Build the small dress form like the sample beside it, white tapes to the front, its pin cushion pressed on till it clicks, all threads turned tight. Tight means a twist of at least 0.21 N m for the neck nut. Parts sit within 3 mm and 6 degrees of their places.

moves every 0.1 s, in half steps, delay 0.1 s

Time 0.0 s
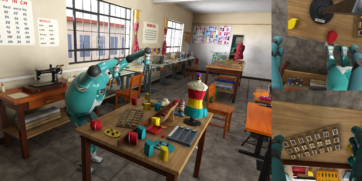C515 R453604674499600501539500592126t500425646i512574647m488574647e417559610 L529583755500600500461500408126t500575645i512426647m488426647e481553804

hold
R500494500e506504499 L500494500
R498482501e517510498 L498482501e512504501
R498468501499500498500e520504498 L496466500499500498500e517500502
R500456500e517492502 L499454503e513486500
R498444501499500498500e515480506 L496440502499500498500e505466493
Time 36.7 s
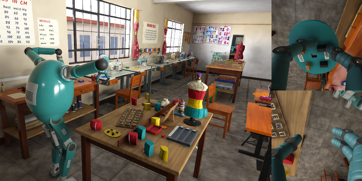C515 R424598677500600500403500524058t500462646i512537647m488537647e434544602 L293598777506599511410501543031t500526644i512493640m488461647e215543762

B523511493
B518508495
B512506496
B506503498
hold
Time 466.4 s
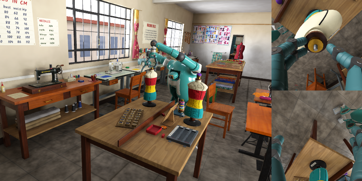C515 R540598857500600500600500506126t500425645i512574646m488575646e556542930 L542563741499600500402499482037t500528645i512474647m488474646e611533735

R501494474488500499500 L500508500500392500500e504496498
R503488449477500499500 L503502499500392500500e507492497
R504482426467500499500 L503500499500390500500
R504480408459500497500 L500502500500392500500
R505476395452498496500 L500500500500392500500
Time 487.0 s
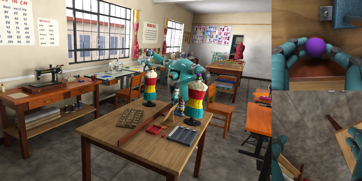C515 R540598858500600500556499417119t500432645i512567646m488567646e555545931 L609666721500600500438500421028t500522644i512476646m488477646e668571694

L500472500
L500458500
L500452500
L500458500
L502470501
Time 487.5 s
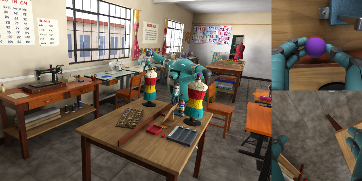C515 R540598858500600500556499417119t500432645i512567646m488567646e555545931 L609657721500600500439500421028t500522644i512476646m488477646e670567694

L500482500
hold
hold
hold
L494482506500498500500
L489458512500496500500
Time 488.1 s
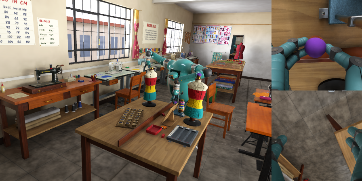C515 R540598858500600500556499417119t500432645i512567646m488567646e555545931 L609653721500600500438500421028t500522644i512476646m488477646e671564694

L482428519500492500500e491464503
L478406526500488500500e487456505
L473392533500486500500e483454508
L470384533500486500500e479452510
L470382533501486498500
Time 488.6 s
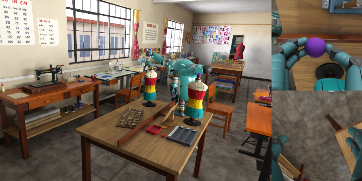C515 R540598858500600500556499417119t500432645i512567646m488567646e555545931 L603633726500600500446500416028t500522644i512476646m488477646e668555695

L470380533501486498500
L470382533501486498500
L469382535500486500500
L470384533500486500500e462446525
L470380533500486500500e461444529
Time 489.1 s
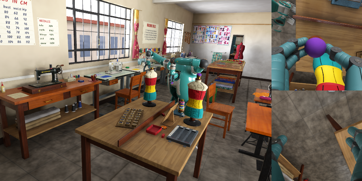C515 R540598858500600500556499417119t500432645i512567646m488567646e555545931 L595600736500600500457500410028t500522644i512476646m488477646e660543699

L470382533500486500500e459446533
L468382534500486500500e455446538
L459388533501484498500e447448544
L448388530500484500500
L429404527500486500500e432450562
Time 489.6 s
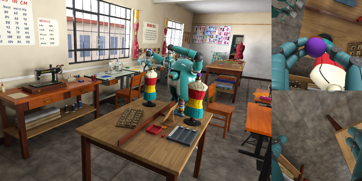C515 R540598858500600500556500417119t500432645i512567646m488567646e555545931 L586568745500600500470500405028t500522644i512476646m488477646e649528709

L411424522500488500500e424454574
L393456512e416466581
L380482503500496500500e413484586
L384504497e411504582
L394510494499498502500e414522582
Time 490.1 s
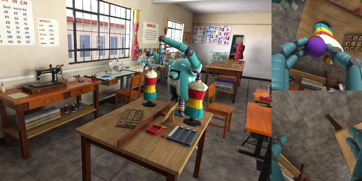C515 R540598858500600500556500417119t500432645i512567646m488567646e555545931 L561551749502600501479501402028t500522644i512476646m488478646e627518729

L418508493e428524575
L441510494
L469508496
L488504497
hold
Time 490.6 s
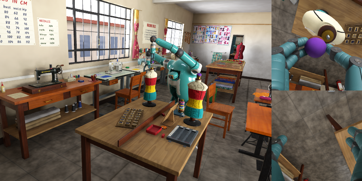C515 R540598858500600500556499417119t500432645i512567646m488567646e555545931 L542553749501600501480501402028t500522644i512476646m488478646e610523747

L499500497499498502500
L500500500
hold
L501500498
L501506488
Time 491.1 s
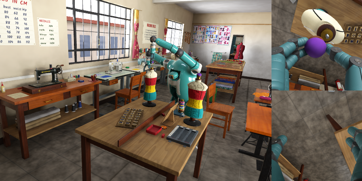C515 R540598858500600500556499417119t500432645i512567646m488567646e555545931 L541553748500600500481500402028t500522644i512476646m488478646e610523747

L502514475t500470486i500527489
L502516468503500499500
L502514468
L500510478
L500504493
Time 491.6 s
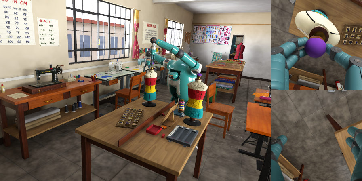C515 R540598858500600500556499417119t500432645i512567646m488567646e555545931 L542556742501600501481501402028t500522644i512476646m488478646e611525743

hold
hold
Lt500469484i500526490
L500504500
L500508500
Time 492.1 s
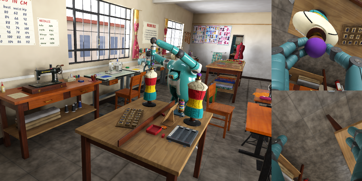C515 R540598858500600500556499417119t500432645i512567646m488567646e555545931 L542556741501600501481501402028t500522644i512476646m488478646e611525742

L501510498
L501510498
L500510500
L500510500
hold
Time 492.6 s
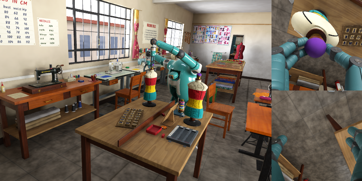C515 R540598858500600500556499417119t500432645i512567646m488567646e555545931 L542559741501600501481501402028t500522644i512476646m488477646e612526740

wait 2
L500502500
L500504500
L500508500
L500508500
L500510500501500498500
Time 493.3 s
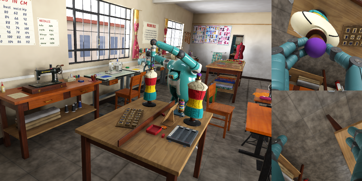C515 R540598858500600500556499417119t500432645i512567646m488567646e555545931 L542560741500600501481501402028t500522644i512476646m488478646e612527739

L500512500
L500516500
L500518500
L503512499
L503514499
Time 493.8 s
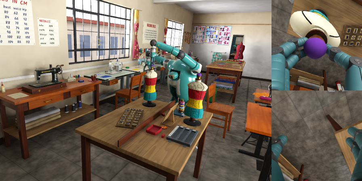C515 R540598858501600500556499417119t500432645i512567646m488567646e555545931 L542562741501600502481502402025t500521643i512477646m488480645e612527738

L503516499
hold
hold
L503508499
L503504499
L503502499
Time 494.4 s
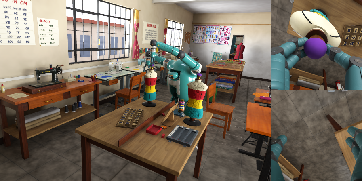C515 R540598858501600500556499417119t500432645i512567646m488567646e555545931 L542562741501600502481502402025t500521643i512477646m488480645e612528738

hold
hold
hold
L503500499
hold
L503498499
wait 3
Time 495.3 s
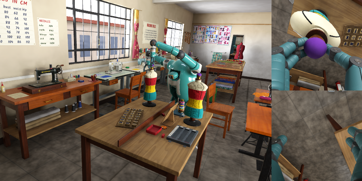C515 R540598858500600500556499417119t500432645i512567646m488567646e555545931 L542562741501600502480502402025t500521643i512477646m488480645e612528738

hold
hold
hold
hold
L503496499
hold
hold
hold
hold
L502500501
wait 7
Lt500479491i500519494m500516494
Lt500494498i500506499m500505499
Lt500501500i500499500m500499500
L500500500t500502500i500498500m500498500
Lt500502500i500496500m500496500
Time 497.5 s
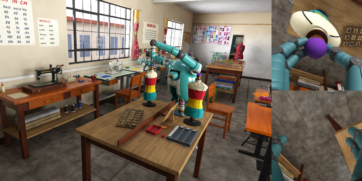C515 R540598858500600500556499417119t500432645i512567646m488567646e555545931 L542562741501600502481502402028t500523644i512476646m488479646e612528739

Lt500503500i500496500m500495500
Lt500512501i500490500m500487500
Lt500513501m500488501
Lt500509501
hold
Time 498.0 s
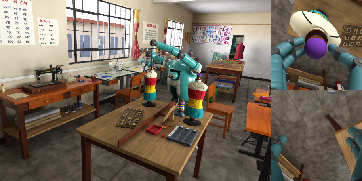C515 R540598858500600500556499417119t500432645i512567646m488567646e555545931 L542562741501600502481502402048t500533645i512467646m488468646e612528739

L500494500
L503476499
L503458499
L504444501
L510444499500502500500
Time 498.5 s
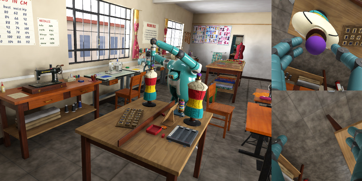C515 R540598858500600500556499417119t500432645i512567646m488567646e555545931 L542557741501600502481502402055t500537645i512465646m488464647e611526742

L526464498
L542486495500504500500
L553496490
L558504489500504500500e566486431
L569520486499504502500e574490422
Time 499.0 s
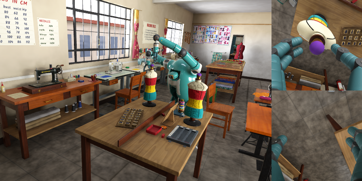C515 R540598858501600500556499417119t500432645i512567646m488567646e555545931 L550549740501600502478502402055t500537645i512465646m488464647e617522737

L582532485500506500500e593490423
L593546480500508500500e598498426
L600554476500510500500e601510428
L602564474501510498500e598524433
L602566474501510498500e598528443
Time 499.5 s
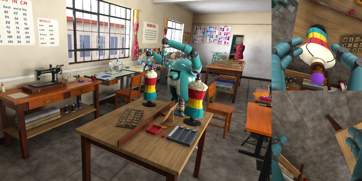C515 R540598858501600499556499417119t500432645i512567646m488567646e555545931 L573558735500600500472500404055t500537645i512465646m488464647e642521716

L599564475498510499500
L599566475498508499500
L599568475501508498500
L599566475500510500500
L599564475500510500500
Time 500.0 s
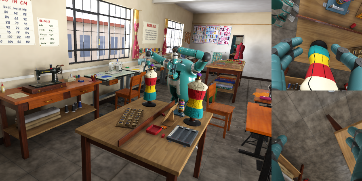C515 R540598858501600500556499417119t500432645i512567646m488567646e555545931 L600577728500600500465500406055t500537645i512465646m488464647e670530704

L600564473500508500500
L592560475498508499500
L582556478498508499500
L566544484
L546528490501504498500
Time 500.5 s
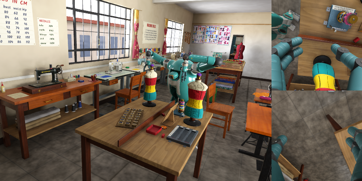C515 R540598858501600499556499417119t500432645i512567646m488567646e555545931 L626593722499600499457499410055t500537645i512465646m488464647e699540704

L523516494
hold
hold
hold
hold
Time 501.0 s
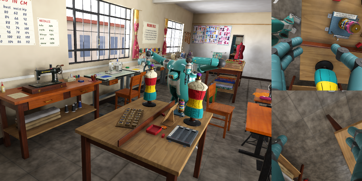C515 R540598858500600500556499417119t500432645i512567646m488567646e555545931 L632598720500600500455500411055t500537645i512465646m488464647e706542706

hold
hold
hold
hold
hold
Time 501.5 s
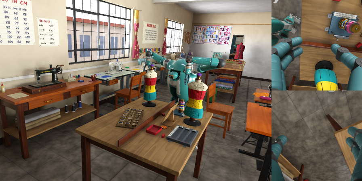C515 R540598858500600500556499417119t500432645i512567646m488567646e555545931 L632597720500600500455500411055t500537645i512465646m488464647e705542706

hold
hold
hold
hold
hold
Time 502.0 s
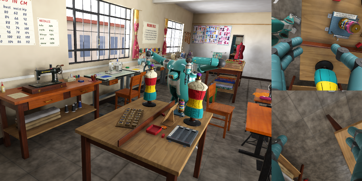C515 R540598858500600500556499417119t500432645i512567646m488567646e555545931 L632597720500600500455500411055t500537645i512465646m488464647e705542706

done
